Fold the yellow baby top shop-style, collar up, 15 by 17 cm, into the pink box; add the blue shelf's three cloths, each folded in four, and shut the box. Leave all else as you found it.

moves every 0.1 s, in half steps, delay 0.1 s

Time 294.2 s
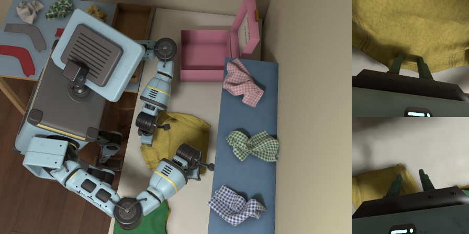C564 R518887366524597497486500401045e453828312 L462907413500600500487500401039e484822480

L482506503e499498492
L479504505e499496492
L481506505
L484506504
L488504504
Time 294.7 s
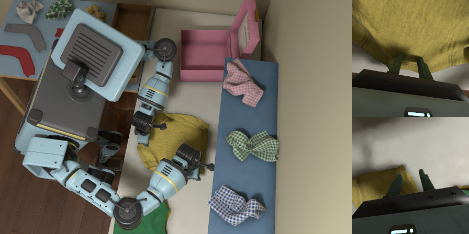C564 R518887366524597497486500401045e453828312 L458907413500600500487500401039e484821479

L492498501
L496492501
L497480496
L499470492
L502464486
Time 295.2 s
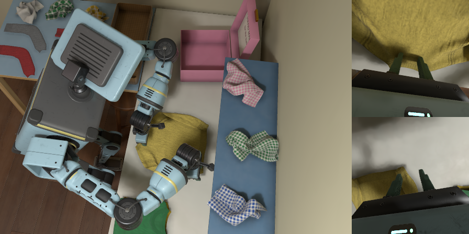C564 R518887366524597497486500401045e453828312 L457904413500600500487500401039e483819479

L503462481
L502468475
L502476475
L504484473498500500500e497490482
L502490471496500501500e498494484
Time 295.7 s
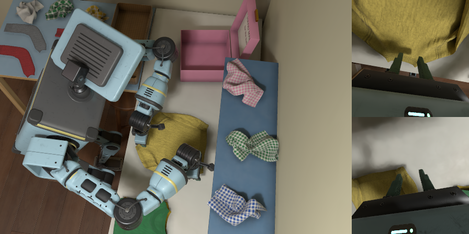C564 R518887366524597497486500401045e453828312 L458895407500600500487500401039e483815475

L503494467496500501500e497498478
L504496463494500501500
L504500461
L504498459496500501500
L504496457494500501500
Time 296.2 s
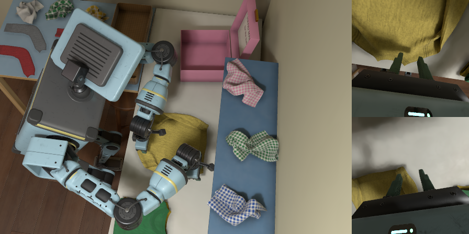C564 R518887366524597497486500401045e453828312 L459894397499600496487496401039e482816469

L504496457494500501500
L506496459496500499500
L506498459496500499500
L506498461494500501500
L504498463494500501500
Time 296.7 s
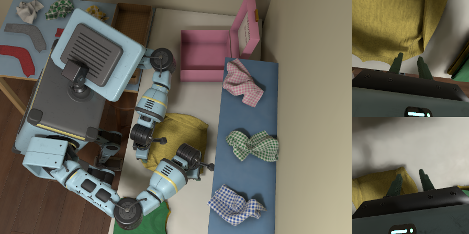C564 R518887366524597497486500401045e453828312 L460893386499600492487492401039e480819462

L503498465494500501500e495502481
L501498469e495502483
L502498475496500501500e496502488
L503498481494500501500
L502502490
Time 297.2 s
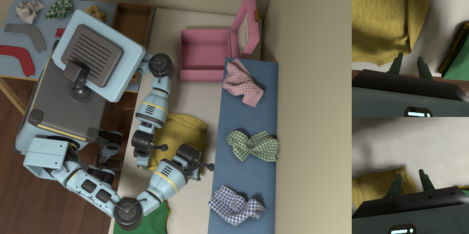C564 R518886366524597497486500401045e453828312 L461892378498599487487487402039e479819458

hold
hold
hold
R501508504502500500500 L500506502502502498500
R499520508504500501500 L501514504506504497500
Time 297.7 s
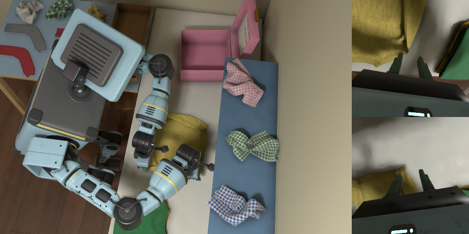C564 R518887366524597497486500401045e453828312 L461893377498599486486486402039e479820457

R500530510504500501500 L500520502508504499500
R500534512504500501500 L502524502506502499497
R500536514504500501500 L502526502506502499500
R500538514504500501500 L503528504506502499500
R500538514 L500528502506504499500
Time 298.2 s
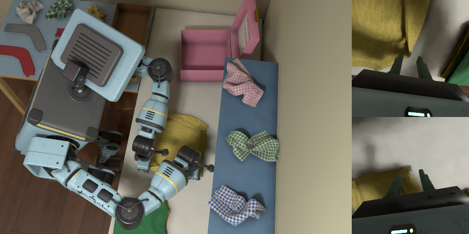C564 R518896370523597501486504401045e453834314 L461900378499600493484493402036e478823454

R500538514504500499500 L500528502506504499500
R500536514504500501500e503514508 L502526502506504499500
R500532510504500501500 L502522502506502499496
R502524510504500501500 L500518502506502499500
R501518508 L500514502506502499500
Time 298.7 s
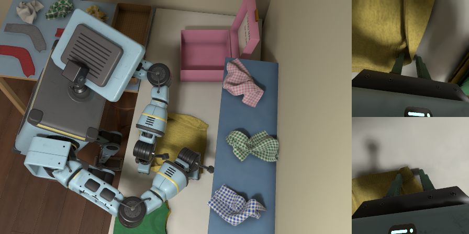C564 R518905373522598504486508401045e454838316 L462906378499600498481498402032e477827451

R501510504502500500500 L500508502504502499500
R498504502502500500496
R499504504 L503504504
R501504506500500500490 L503504504500500500494
R501504508 L503504506
